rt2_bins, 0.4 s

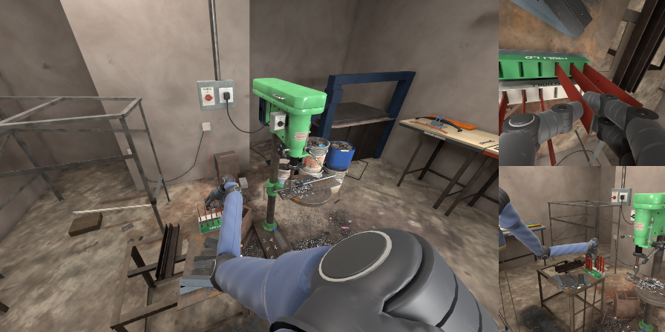R 926 -528 206, 41 27 -87, 31 86 41, 0, tips 0 -9 175, 15 10 178, -15 11 179. Base. Head -45 32. Camera 121 -70 1084, 60 -60 -53, -71 -71 0

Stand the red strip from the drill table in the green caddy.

0 128 128 126 135 125 131 255 128 128 128 128 128 128 128 128 127 128 128 128 128 128
